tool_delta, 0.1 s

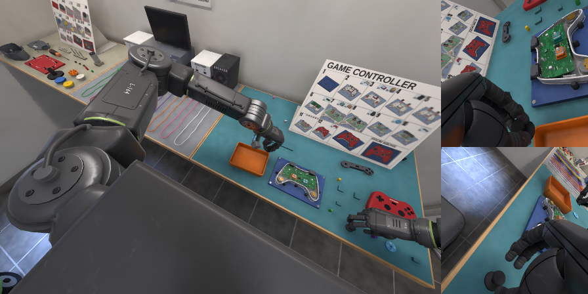R 434 524 23, 0 100 0, -87 0 49, 29, tips 12 19 104, 20 61 105, 5 60 105, -8 34 56, -18 33 50. L 191 493 294, 0 100 1, -100 0 -2, 6, tips 12 -27 104, 21 -46 106, 5 -45 106, -8 -35 49, -18 -35 45. Base. Head 29 59. Camera 565, 0 85 52, 100 0 0

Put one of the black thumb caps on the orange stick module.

R500500500500500500501t500500500i500500500m500499500r500500500l500500500 L563448496502500500494t501493497i499505498m500502499r500501501l500500500 B500500500
